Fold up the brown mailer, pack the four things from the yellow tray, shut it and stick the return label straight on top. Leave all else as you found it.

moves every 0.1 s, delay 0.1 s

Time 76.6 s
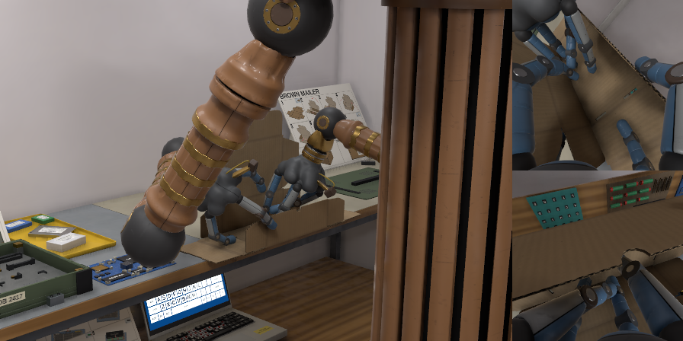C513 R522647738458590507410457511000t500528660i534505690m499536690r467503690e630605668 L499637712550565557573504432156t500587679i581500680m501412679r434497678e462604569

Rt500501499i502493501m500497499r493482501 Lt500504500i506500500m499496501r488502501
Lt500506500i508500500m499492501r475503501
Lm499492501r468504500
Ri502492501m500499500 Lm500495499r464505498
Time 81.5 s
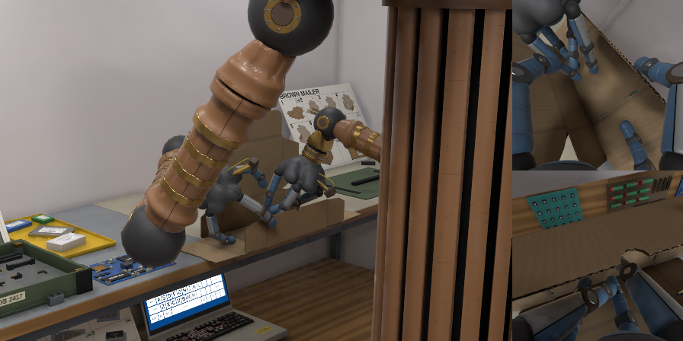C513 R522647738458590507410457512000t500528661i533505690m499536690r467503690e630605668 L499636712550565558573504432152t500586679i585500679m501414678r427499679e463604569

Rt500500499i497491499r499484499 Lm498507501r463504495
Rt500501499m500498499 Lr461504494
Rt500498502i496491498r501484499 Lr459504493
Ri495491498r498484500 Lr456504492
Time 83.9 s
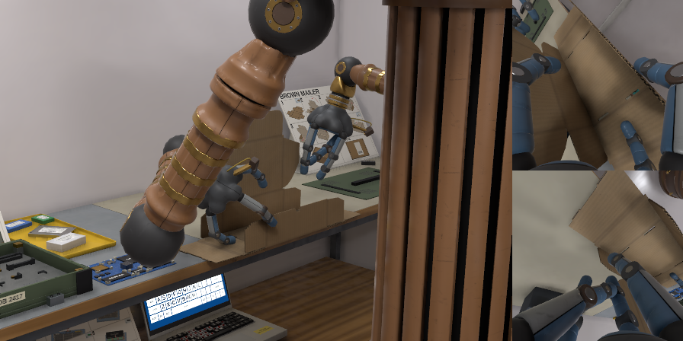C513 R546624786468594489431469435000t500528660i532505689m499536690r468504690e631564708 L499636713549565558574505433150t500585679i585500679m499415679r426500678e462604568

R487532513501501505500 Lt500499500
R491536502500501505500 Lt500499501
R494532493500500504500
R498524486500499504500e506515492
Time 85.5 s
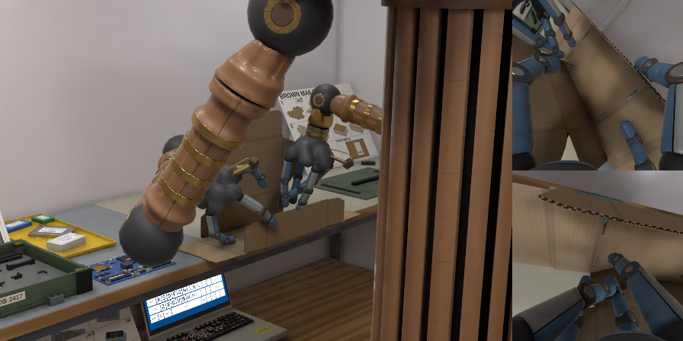C513 R534639757479597509404481480000t500527661i532505689m499534689r468504690e632589689 L499636713549565558573504432152t500586679i585500679m500415679r426500678e462604568

R486501495499517499500t500501499
R496497498t500502499 Lt500497500
R507480498500499501500t500502499m499499500
R516464497499496501500t500501499m499499500
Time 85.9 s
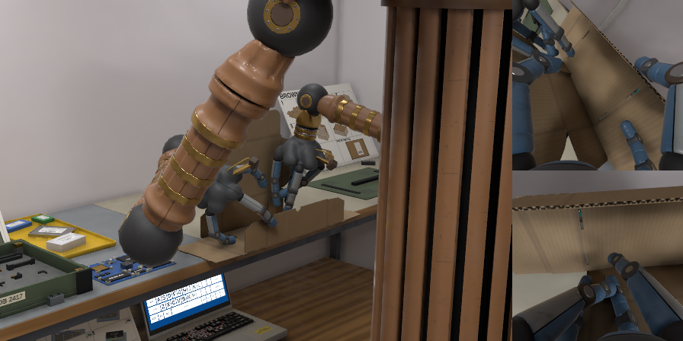C513 R530638755482598511402482501000t500527661i532505689m499534690r468504690e626590689 L499636713549565558573504432153t500586679i585500679m500413679r426500678e461604569

R525466496497495502500 Lm501506501
R532478496496496503500e524499497 Lt500498500
R544488497495497505500m500498499e531505488 Lm501506501
R555494497494498507500e534510480
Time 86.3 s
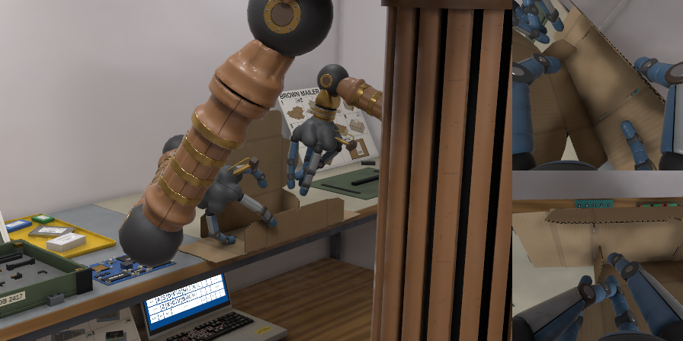C513 R542626754478597507403478496000t500527661i532505689m499535690r468504690e634589688 L499636713549565558573504432152t500586679i585500679m500415679r426500678e462604569

R559498494494499507500e534514473
R559503489495499507500t500501499e531517468
R557510484497499508500e527522458
R552518481498499509500
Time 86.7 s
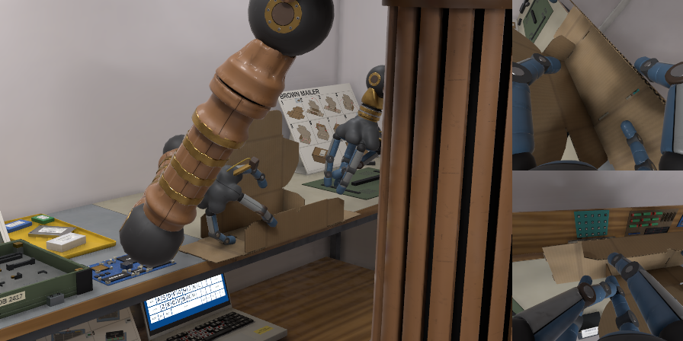C513 R567626750467594501406467497000t500527660i532505689m499535689r468504690e648596676 L499636713549565558574505432151t500586679i585500679m500415679r426500678e462604568

R532529487499499506500t500502499m500498500
R512537495499499502500
R501537501499498501500 Lm502506500r444505485
R499529504500498500500m500498500 Lt500499500
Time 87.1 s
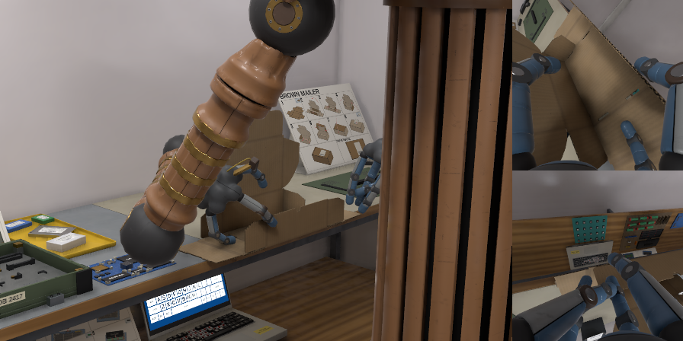C513 R578639746459591499409459497000t500528660i532505689m499536690r468504690e652605659 L499636713549565558574505432151t500586679i585500679m500415679r426500678e462604568

R499516502
R499505500
hold
Rm500496499 Lt500498500m501504500
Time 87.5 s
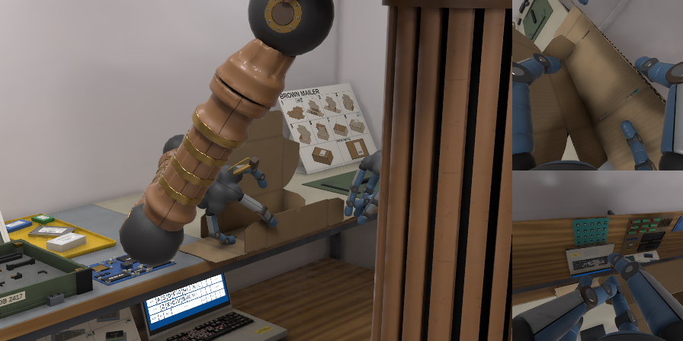C513 R578645747459591498409459495000t500528660i532505689m499536690r468504690e651606658 L499636713549565558574504432151t500586679i585500679m500416679r426500678e462604569

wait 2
Rm500497500
R498499500
hold
Rt500501499m500496499 Lm501504501
R499500499m500498499
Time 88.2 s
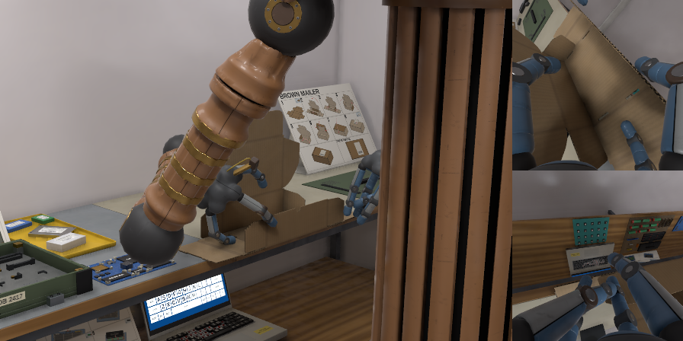C513 R577645748459591498409459495000t500527661i532505689m499537691r468504690e651606658 L499636713549565558574504432151t500586679i585500679m500416679r426500678e462604569

Rt500501499m500497499 Lm501503501
R493500505500497501500m500496499
R481501518500491502500m500497499
R470501527501483500500e497471551
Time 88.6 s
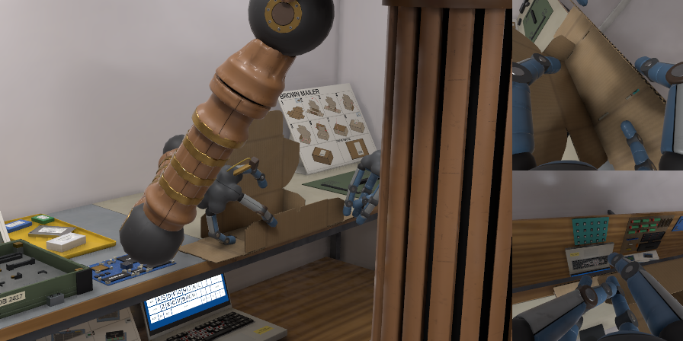C513 R576645748458591498409458494000t500528661i532505689m499536690r468504690e651605660 L499636713549565558574505432152t500586679i585500679m500415679r426500678e462604569

R465498527502475498500 Lm501504500
R464495520504471496500m500498500 Lt500498500
R464494511505470497500
R467494502507470498500t500500499
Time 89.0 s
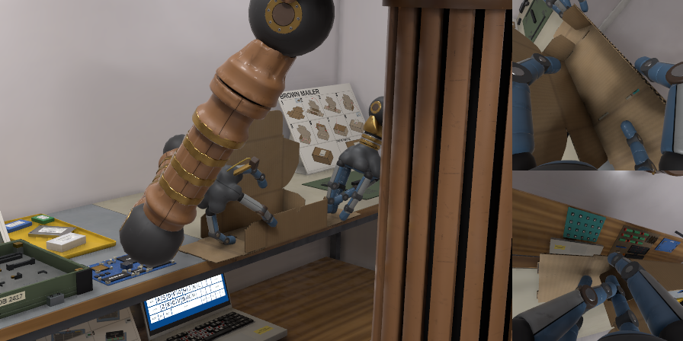C513 R562645759464592485416461462000t500528661i532505689m500535690r468504690e646591683 L499636713549565558574504433151t500586679i585500679m500415679r426500678e462604569

R473493495509471498500t500500499m499497499 Lm501503500
R477492489511471498500t500503497
R478490485514472499500t500503497m500499499e498493506
R480491482515473500500m501499499e503496502 Lt500497501
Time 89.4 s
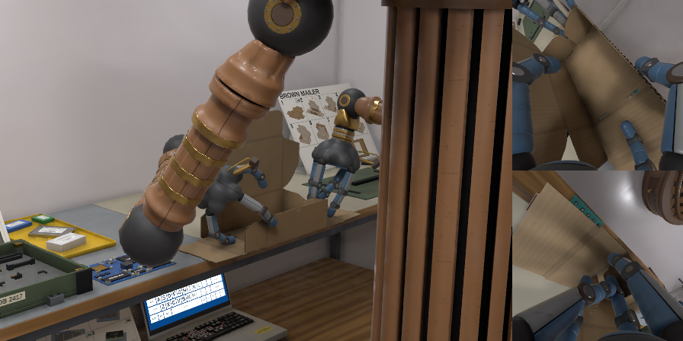C513 R550642758475595483441471424000t500527661i532505689m499534689r468504690e639583693 L499636713549565558574504432152t500587679i585500679m500415679r426500678e462604569

R484492480514472500500t500502498m500502500e505498500
R488494478512471500500m500504501e506499500
R492496477509471501500m500505501r498500500
R495498481506476502500r499500500
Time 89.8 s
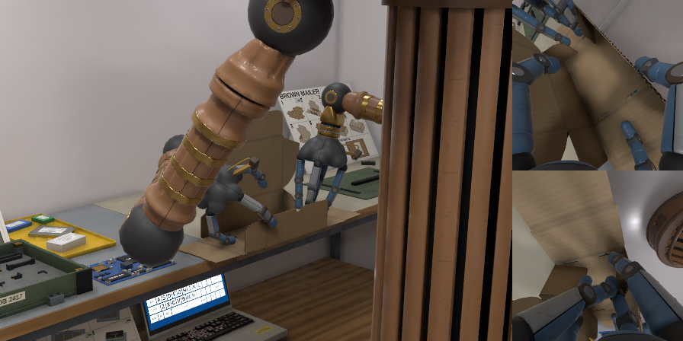C513 R543639750480598494480490403000t500528659i532505689m499535689r468503690e641582694 L499636713549565558573504432152t500587679i585500679m500415679r426500678e462604568

R498500490502488501500t500496503m501502501
R498492500m503502501 Lt500494500
R495474510t500497503m504501501r501500500 Lt500492500
R496463516499503501500t500501500m503496500 Lt500493500m500504500
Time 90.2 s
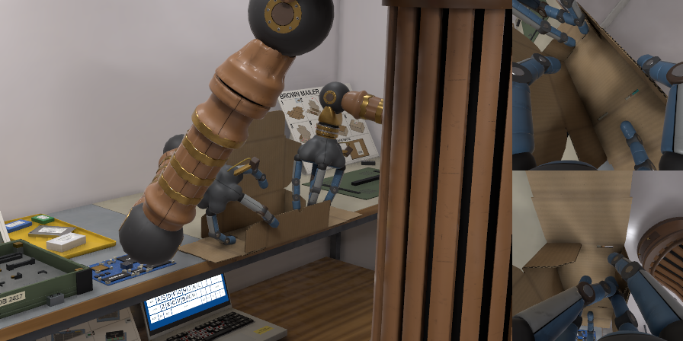C513 R542637745480598495502495400000t500525661i532505689m497536690r467503690e643581694 L500636712550565557573505432154t500589679i585500679m500415679r426499678e461604569

R503469516498508501500t500503498 Lt500494501
R513481515497514502500t500503498m500495499
R524489514495522504500t500501499m499497499
R532492512494528505500m499498499
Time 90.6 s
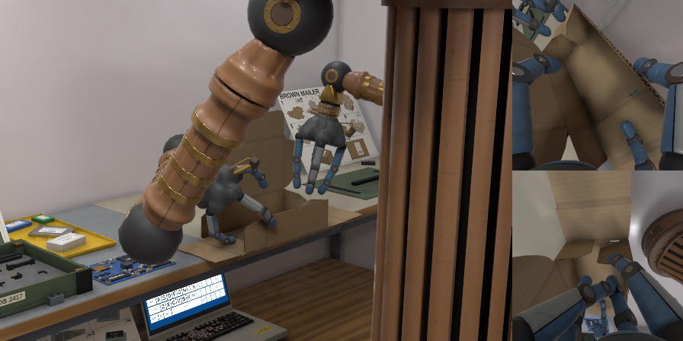C513 R543624752478597495490492401000t500525662i532505689m500535691r468503690e643576698 L500636713549565557573504432150t500585679i585500679m500415679r426500678e461604569

R536495511494529505500m499498499e522513482 Lt500497500
R536498509494529505500t500503498
R534500506494528506500t500502499 Lt500498500m500503501
R531503502495527508500m500498500
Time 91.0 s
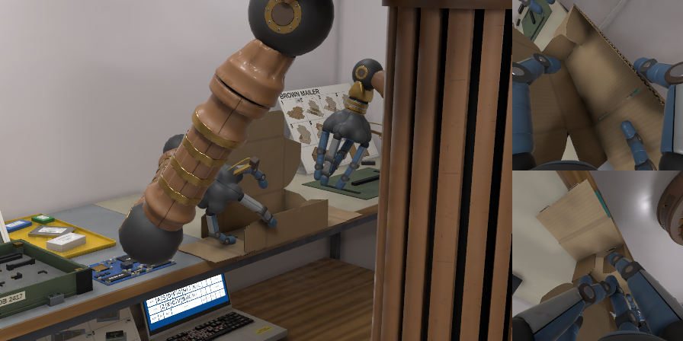C513 R558622758468595498451481415000t500526662i532505689m499534690r468503690e653583689 L500636713550565557573504432149t500584679i585500679m500415679r426500678e461604569

R530508500496527511500t500504497
R529513498497526514500t500503498m500498500 Lt500499500
R528516496498525515500t500503497m500497499
R526520495498525514500 Lm500503500
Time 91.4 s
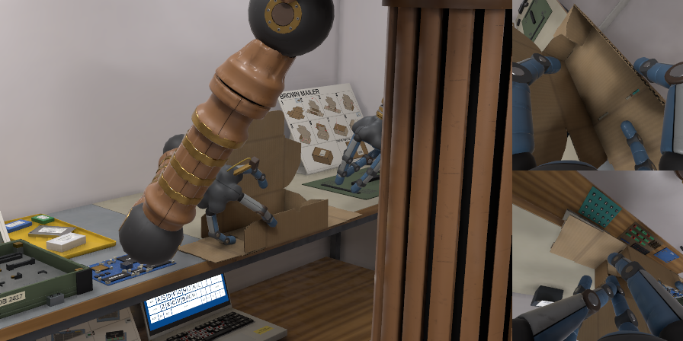C513 R572625759453588507426465443000t500528661i532505689m499536690r468503690e658597670 L500636713549565557573504432150t500585679i585500679m500415679r426500678e461604569

R523523494498525513500 Lt500499500
R521524492498523513500m500498500 Lr444504485
R518525491498521512500 Lt500499500
R516525491498520511500
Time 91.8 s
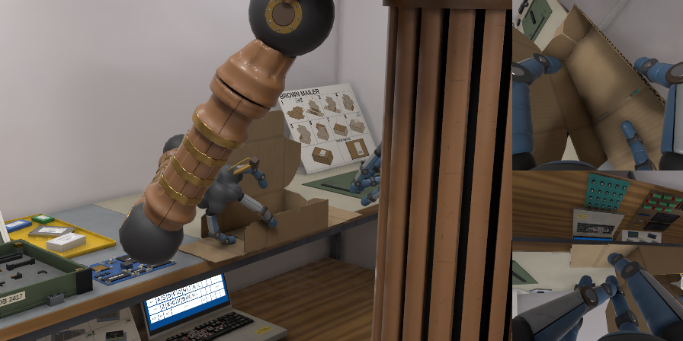C513 R582634757441577525420446474000t500527661i532505689m499536690r468503690e650613644 L500636713549565557573504432151t500586679i585500679m500415679r426500678e461604569

R511519494498515507500m500496499
R504508497
R500501499500501500500t500502498 Lm500502500
hold
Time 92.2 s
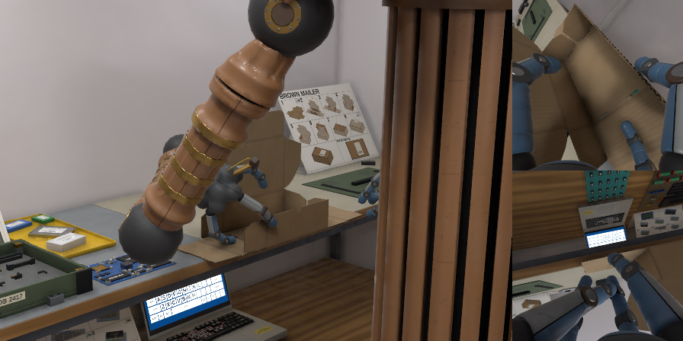C513 R587642755438570536423436492000t500527661i532505689m499536690r468503690e636619630 L500636713550565558573504432151t500586679i585500679m500415679r426500678e461604569

Rm500498499
R500510499501504505500t500501499
R500526500502509513500
R500536500502513520500m500501500 Lt500499501
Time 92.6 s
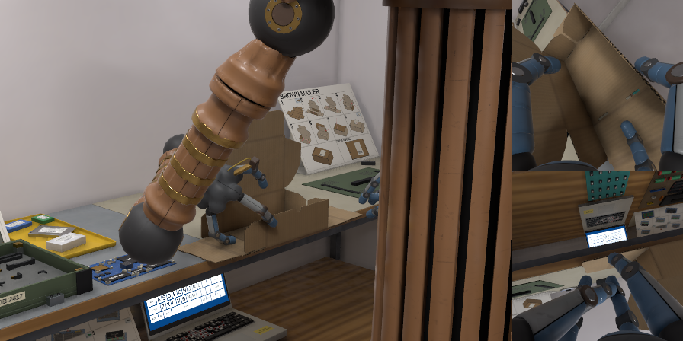C513 R587645755436566539427432495000t500527661i532505689m499535690r468503690e628621625 L500636713549565557573504432151t500586679i585500679m500415679r426500678e461604569

R499539500502516524500
R497541500503517526500m500501501e463501477
R495536502504516523500t500501499m500501501e480500483 Lt500498500
R493531505503514519500e492500490
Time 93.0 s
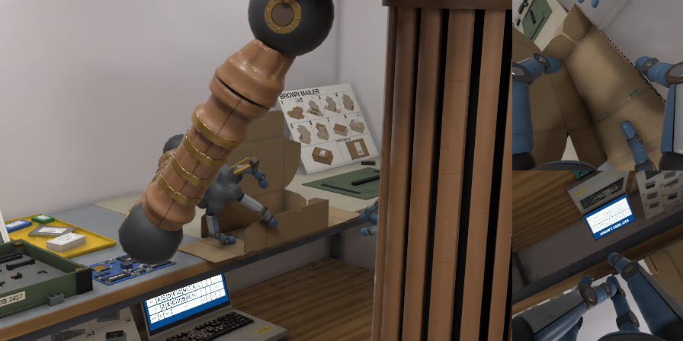C513 R586659756428543554452413505000t500527661i532505689m499537690r468503690e615622617 L500636713550565557573504432152t500587679i585500679m500415679r426500678e461604569

R486523512503510513500m500496499
R479514519503507507500m500495499
R483496516502504503500
R492476509502501500500 Lt500497500
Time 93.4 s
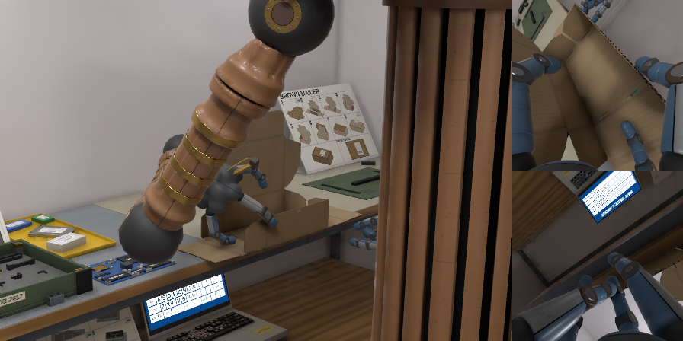C513 R579669763430524567473404507000t500527661i532505689m499536690r468503690e616622617 L500636713549565557573504432152t500587679i585500679m500415679r426500678e461604569

R497464502502500498500m500496499
R498462498502499497500m500496499
R497463495502496496500m499495499
R496463494501493495500
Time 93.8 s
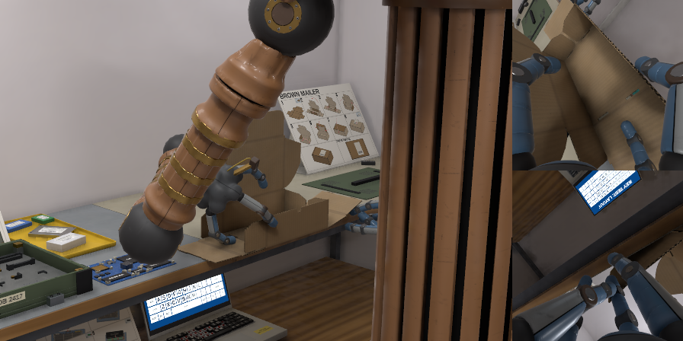C513 R578656764430524567471404504000t500527661i532505689m500534690r468503690e614622615 L500636713549565557573504432152t500587679i585500679m500415679r426500678e461604569

R493464492500490491500t500501499
R492465490500487487500
R491467491499483482500t500501499m500496499
R489470493499481477500t500500499 Lt500497500m500503500
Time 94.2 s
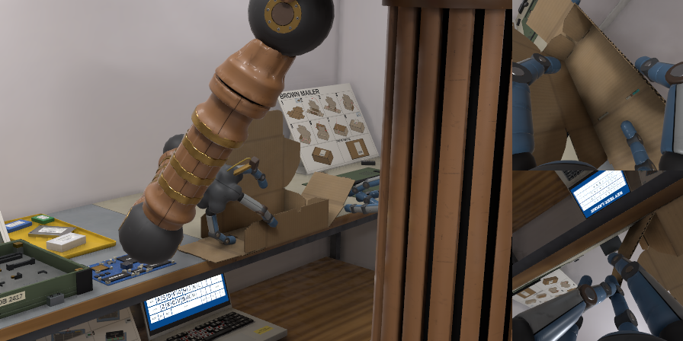C513 R576641760426534558458409499000t500526662i532505689m499534690r468503690e616622616 L500636713549565557573504432153t500587679i585500679m500414679r426500678e461604569

R490475497499480476500m500496499e546493543
R492481500499480477500 Lm500504500
R494485502498480479500t500502498m500499499 Lt500497500
R490486503498479480500m500501500 Lr444503485
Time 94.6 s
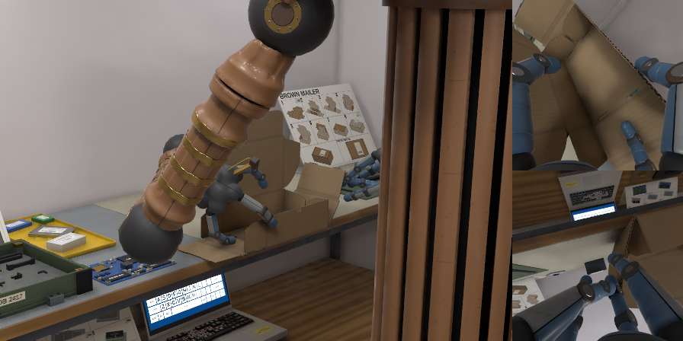C513 R573631758429560537432429484000t500525662i532505689m499533690r468503690e633619633 L500636713549565557573504432152t500587679i585500679m500414679r425500678e461604569

R488486503497479481500m500500499
R486487503497479483500
R485488503497479484500 Lt500497500
R483488504496478484500
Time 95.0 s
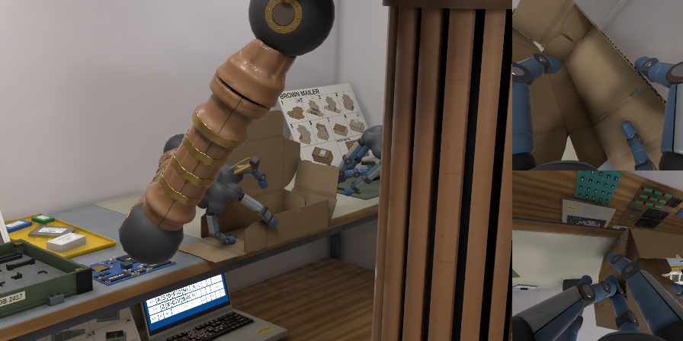C513 R568626758441580513422449463000t500526661i532505689m499533689r468503690e648607659 L500636713549565557573504432152t500586679i585500679m500415679r425500678e461604569

R480488504495477483500m500498500
R476488505494476483500 Lt500497500
R474488506494477483500t500502499e475446562
R481491504496484488500m500499500 Lm500504501
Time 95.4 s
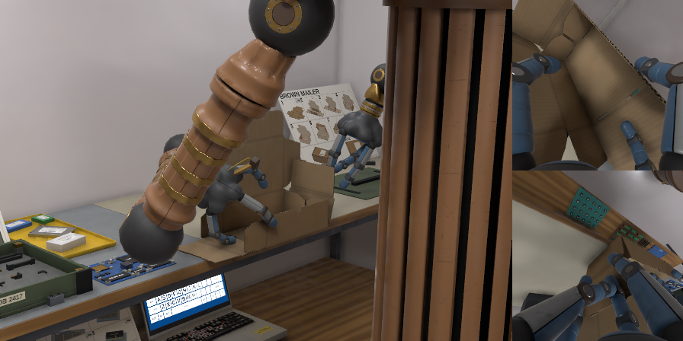C513 R561622760463592490429465440000t500526661i532505689m499533689r468503690e646588687 L500636713549565557573504432152t500586679i585500679m500415679r425500678e461604569

R493495501t500501499
hold
Rt500499501m500499500
R499500499500500500500t500501499 Lm500504500
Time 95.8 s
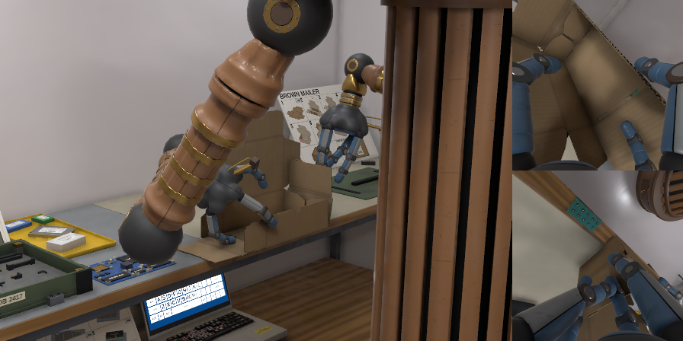C513 R557620761475595482434469431000t500526661i532505689m499534689r468503690e641578697 L500636713549565558573504432151t500586679i585500679m500415679r425500678e462604569

R497500499
R486501497500500498500t500501499 L501514497t500498501
R472503493500500496500t500501499 L502515497
R466505489501500494500
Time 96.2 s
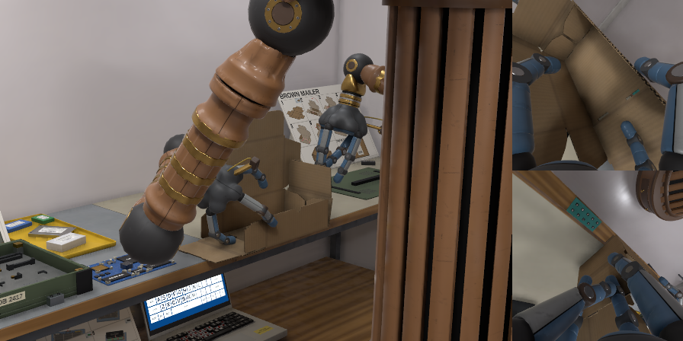C513 R553620760476595482434470431000t500526661i532505689m499534690r468503690e637577699 L500636713549565558573505432151t500586679i585500679m500415679r426500678e462604569

R468505485502500494500
R472504481504500494500m499499500
R475505477506500493500m498499500
R477508476508500492500
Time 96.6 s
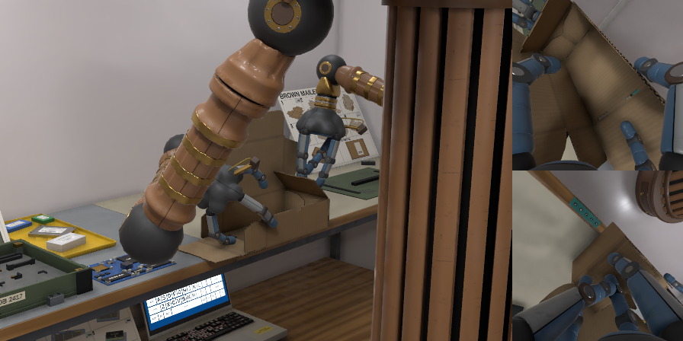C513 R541622753486598486432480430000t500526661i532505689m500531689r468503690e629577699 L500636713549566557573504432151t500586679i585500679m500415679r426500678e462604569

R479510478508500493500m499499500e488503499 Lt500499500r443504486
R484515484506500494500t500501499 Lm499505501
R489519489505500494500m499499499
R493523493505500495500m500500499r499500500
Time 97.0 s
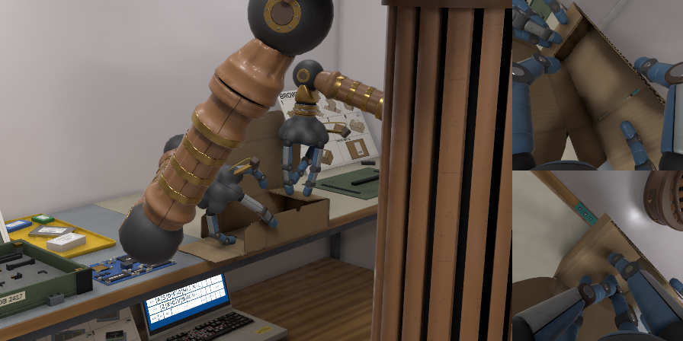C513 R534626746495600495430493428000t500526661i532505689m499533689r468503690e626579699 L500636712549565557573504432151t500586679i585500679m500415679r426500678e462604569

R497525497504500496500
R500525499504500497500t500501499m500505501
R501525500503500497500t500501499m500506501 Lm499505500r443505485
R502523502503500497500m500506501
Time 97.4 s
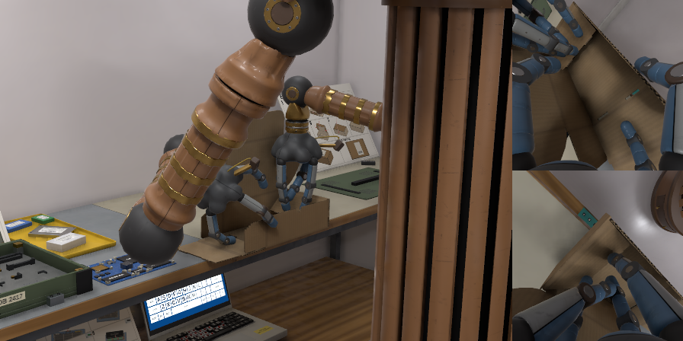C513 R532637745501600502430502428000t500526661i532505689m499535689r469505689e623582696 L500636712549565558573505432151t500586679i585500679m500415679r426500678e462604569

R504520504504500496500t500502498m500495499
R505512505506500495500t500503498m500495499r498498500
R506503506507501493500m500495500
R507498507507501493500t500501500m500498500r498497500 Lt500499499
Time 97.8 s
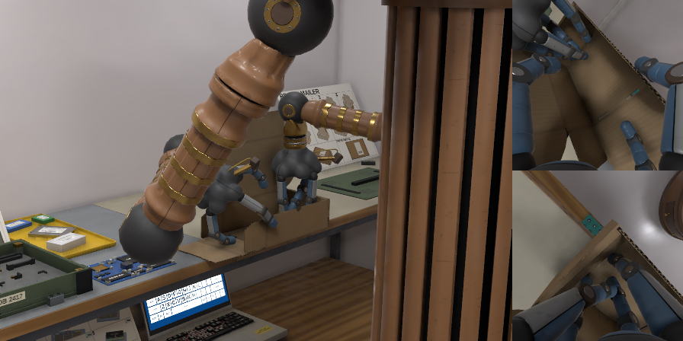C513 R534645746507599508431511429000t500528659i532505689m499535689r468505689e622583695 L500636713549565557573505432151t500586679i585500679m500415679r426500678e462604569

R509498509506500494500r499496500
R511500511504500496500t500501499m500497500r501494500
R512501512i500495501m500496500r499493501 Lt500498500
R511501511502501498500i500494501m500497500r500487501
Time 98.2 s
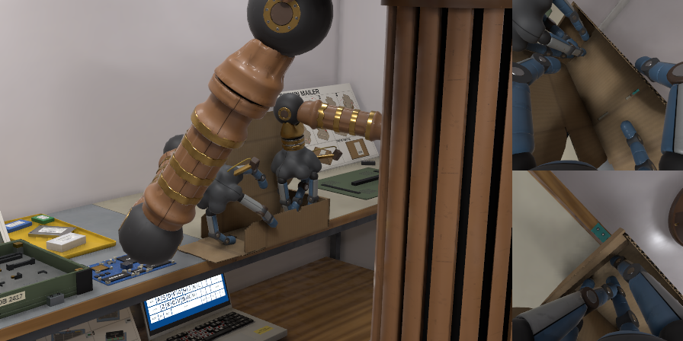C513 R537644749514598515432521429000t500529660i532514689m499537690r468513688e622581696 L500636712549565558573505432152t500587678i585500679m500415679r426500678e462604569

Ri500489501m500495499r501485501 Lt500498501
R505499505i503492501m500492498r500484501
R505495504503501497500i503491501m500491498r500484501
R504490503i502490501m500493499r500487501
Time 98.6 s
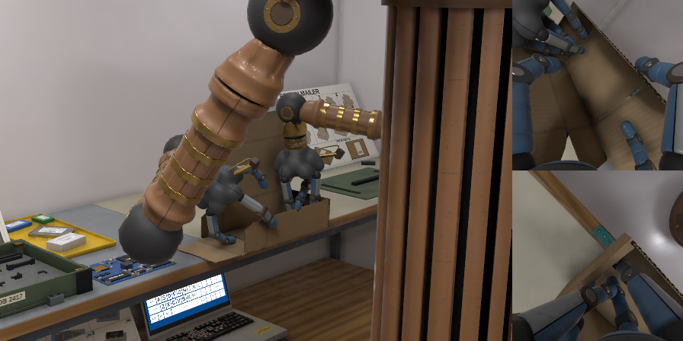C513 R538644751514598515432521430000t500528660i532511689m499536690r468510689e623581697 L500636712549565557573505432152t500587679i585500679m500415679r426500678e461604569

R502488501503501497500t500501499m500497499r500486500e498492507
R502490502t500500499i501492500r498486500 L503514497t500497501m499504501
Rt500500499i502492500m500497499r499485500
R503499503498500503500i501492500m500499500r499485500
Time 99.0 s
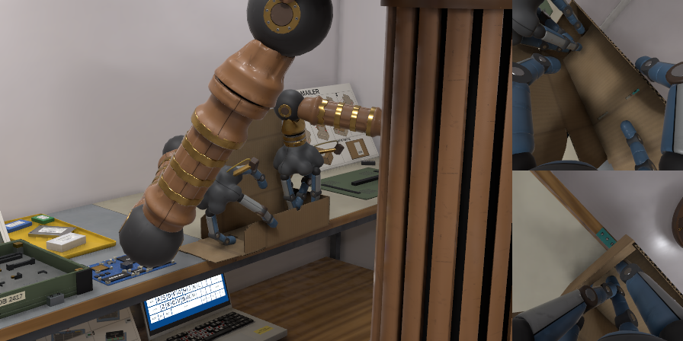C513 R539641751517597518433525431000t500528660i534507690m499536690r468507690e623579698 L499636712550565558573504432152t500587679i585500679m500416679r427500678e462604568

R503503504494500507500t500498502i499492500m500499500r501485499 Lt500496500m499504500
R504505504492501508500t500497503i498493500r500486499
R504506504493501507500t500498502r500487499 Lm500504500
R504507504495501505500i498496499 Lm500504500
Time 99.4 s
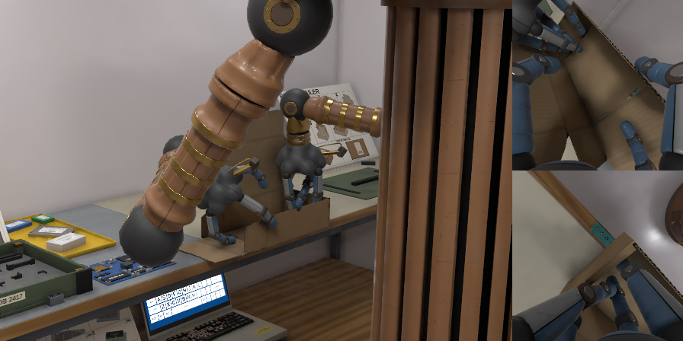C513 R538643751509599510431514429000t500527661i534503690m499536690r468502689e624581697 L500636712549565558573505432152t500586679i585500679m499415679r426500678e462604569

R504510504497501503500t500499502i497498499r502490499
R504514504t500499502r503491499 Lt500498500
R504517503499501501500t500502498i498500500r503492499
R504516503m500498499r503493500
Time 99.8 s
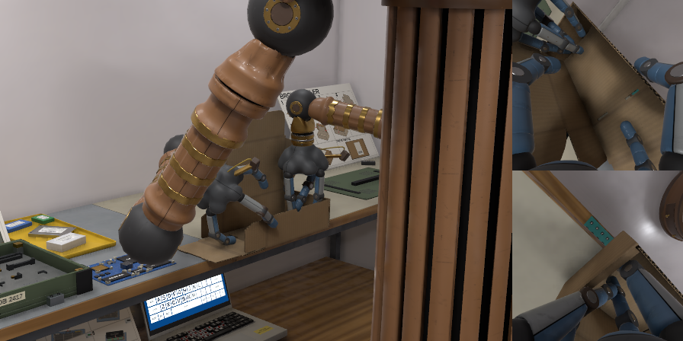C513 R538645751505600506431507428000t500530659i531502689m499537690r470500689e625582696 L500636712549565557573505432152t500586679i585500679m500414679r426499678e461604569

R505518503t500499500i500501500r501494500
R505519503i501503500m499494499r499495501 Lm500505500
Rm499491498r497496501
R506519504t500497501i501503500m499491498r497497501 Lm500506500r443506486
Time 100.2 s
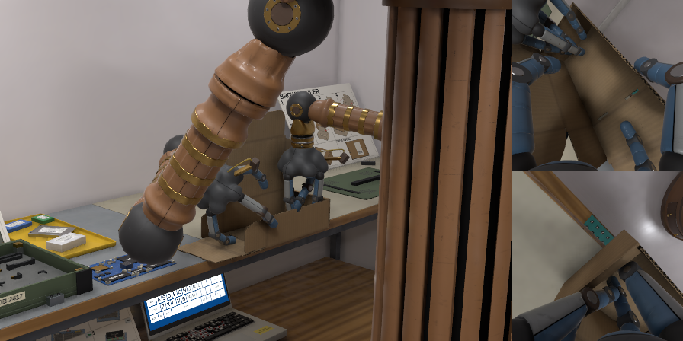C513 R538645751504600506431507428000t500533656i531503689m500537690r471499689e625582696 L500636712550565558573505432152t500586679i585500679m500414679r426499678e461603569

R506519504t500496503m498492498r497498501
Rt500494504m498491498r496499501
Rm498490497r500500499 Lt500499499
Rt500493505r504501498 Lr443507486
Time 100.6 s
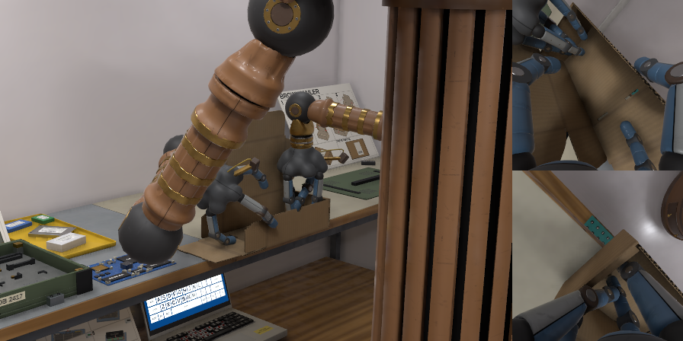C513 R537645750505600507431508428000t500533655i532505689m500536689r468499690e625582696 L500636712550565557573505432152t500586679i585500679m500414679r426499678e461603569

R504512502495504504500t500491507r505501498 Lt500499500
R501504500492508507500t500490508m499494498r492502501 Lm500507500
R499501498490511509500t500488510m500499499r489503502
R498500496491513510500t500494505m500501500r489503502 Lm500506501
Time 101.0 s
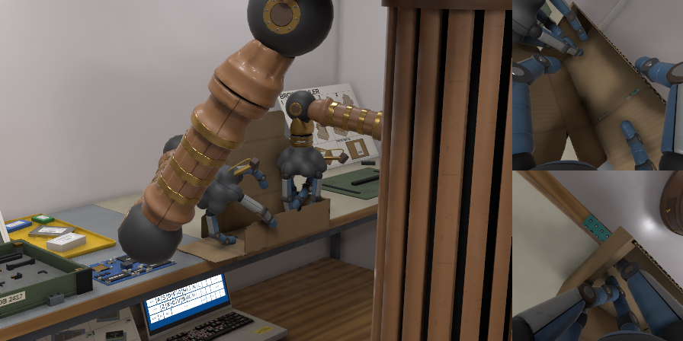C513 R537645750502600504427504432000t500531656i532505689m499534688r479500688e624583695 L500636712550565557573505432152t500587679i585500679m500415679r427500678e461604569

R496501493492516511500t500496504m500503500
R493503491493519512500t500499501r493501501 Lm500505501
R490504490494521512500t500501499m500499500r493501501
R489504490495522511500t500504497m500498500 Lt500497501m500504501r443505486
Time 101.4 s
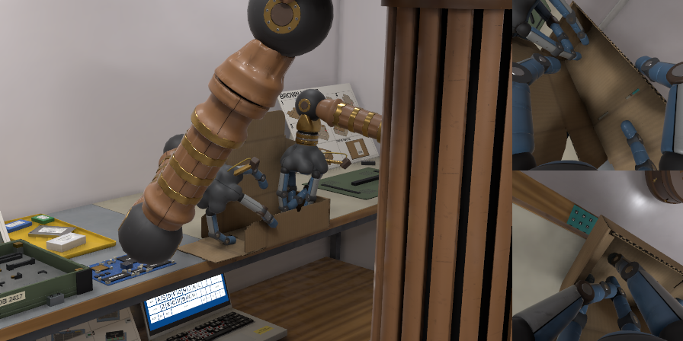C513 R534644747488599495414487451000t500527659i532505689m499535688r475503688e626589690 L500636713549566557573505432152t500587679i585500679m500416679r426501678e461604569

R492505492496519510500t500504496m500495500e504517481
R496505495497516508500t500496504m500501501 Lt500495501i499500500m500506500r444505486
R499509497498510505500t500499501m500500501 L500511495503500500500t500501500i504500500m501500500r439504483
R499513499 L496507493505501503500t500511500i510500500m501492501r434504481
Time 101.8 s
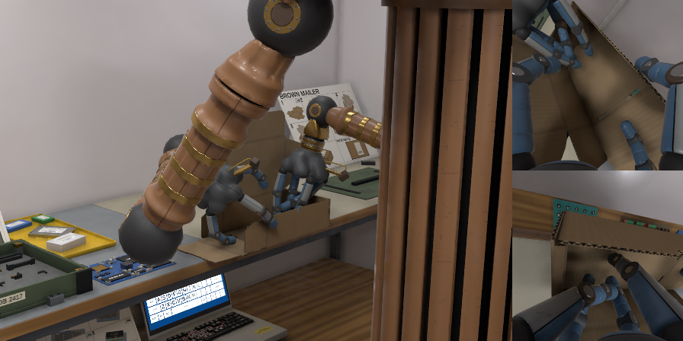C513 R530646744473596495406473479000t500529658i532506689m499535689r476504688e627596682 L500636713549565557573505432151t500587679i585500679m500416679r426500678e461604569

R498514499t500501500m500496500 L492503491506501504500t500514499i513500500m502487500r431504479
Rt500501500i502498501m500498500 L490501492506501505500m501487500
Rm500497500r492499501 L488494493t500503500m500490499r439501478
R497513499i503496501m500499500r491499501 L487483493500500500500m500494499
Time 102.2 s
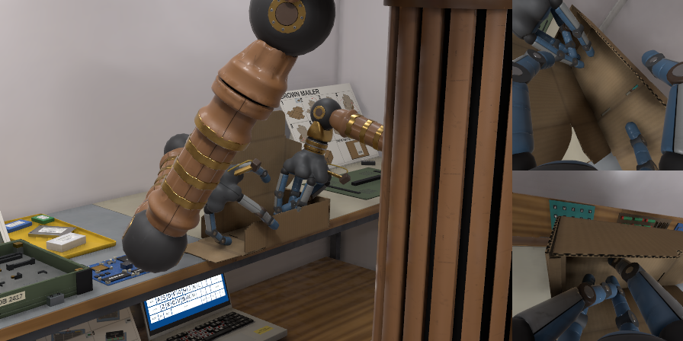C513 R531647744471596494406471482000t500528659i530508689m499536690r475504688e627597681 L498633710546564562571515431176t500599679i597500679m501403680r414505679e463606564

Rm500499500r490499501 L481479488498500497500m500499499r453499478e486493494
Ri503495501r488499501 L476479482496500495500m500502500r473498485
Ri503495501r487499501 L474476480496500494500r503497502
Rr486499501 L475473481496501494500r528497514
